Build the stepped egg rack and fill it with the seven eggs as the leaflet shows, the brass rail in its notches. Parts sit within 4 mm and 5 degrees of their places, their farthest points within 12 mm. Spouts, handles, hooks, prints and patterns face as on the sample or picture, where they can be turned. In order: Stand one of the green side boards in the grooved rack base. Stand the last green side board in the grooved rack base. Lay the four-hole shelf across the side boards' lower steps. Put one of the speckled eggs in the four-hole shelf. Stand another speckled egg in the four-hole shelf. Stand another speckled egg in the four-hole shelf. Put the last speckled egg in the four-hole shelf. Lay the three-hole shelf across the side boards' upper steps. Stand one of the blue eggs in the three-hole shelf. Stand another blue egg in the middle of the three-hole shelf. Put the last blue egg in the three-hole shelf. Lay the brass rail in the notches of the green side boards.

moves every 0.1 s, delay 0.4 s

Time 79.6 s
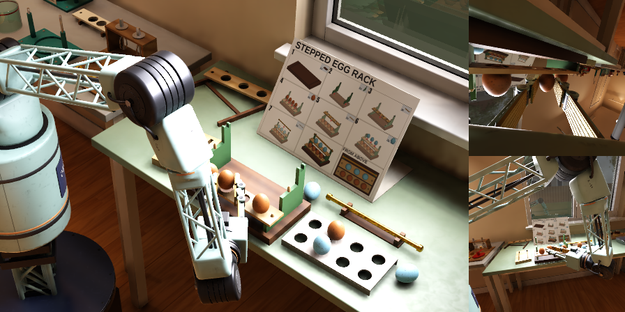C539 R494819608506504600400501506042e459705552

R500507499
R500504500
R500502500
hold
hold
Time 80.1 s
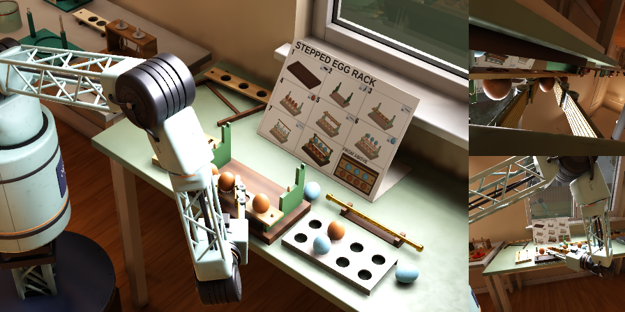C539 R495821608505504600400501505042e460707552

R500502500500500500511
hold
hold
hold
hold
hold
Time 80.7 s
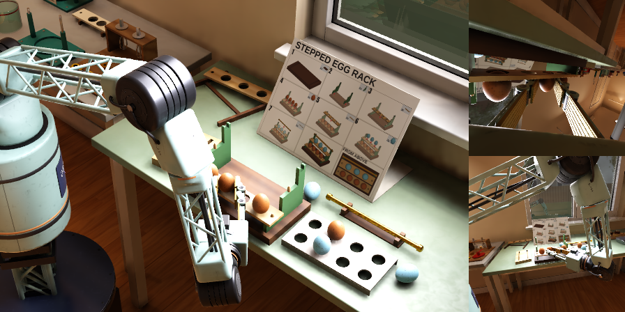C539 R494822608505503600400501505047e460708552

R500494500
R500486500499500500500
R501473499498500500500
R502464498496500500500
R507462497491499500500
R513465495485499500500
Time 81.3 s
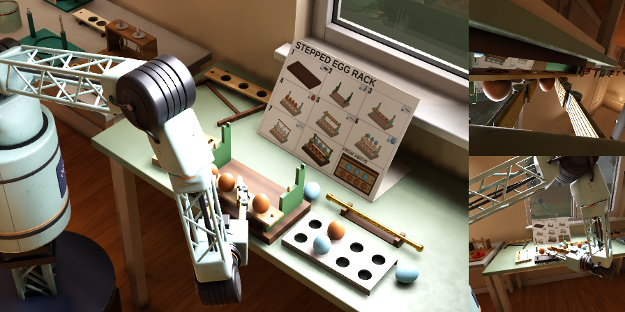C539 R494820608506504600400501506053e460707552

R520471493482499500500
R525477491481500500500
R530485489481500500500
R531490487480500500500
R534497487480500500500
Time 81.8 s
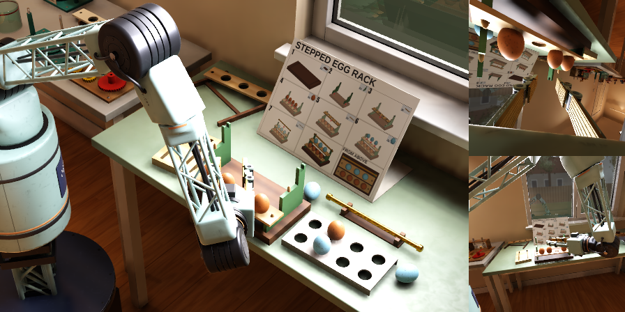C539 R499802606505521598400501505053e453684561

R534500487480500499500
R535502486480501499500
R534502486480501499500
R534503487480501499500
R534504487480501499500
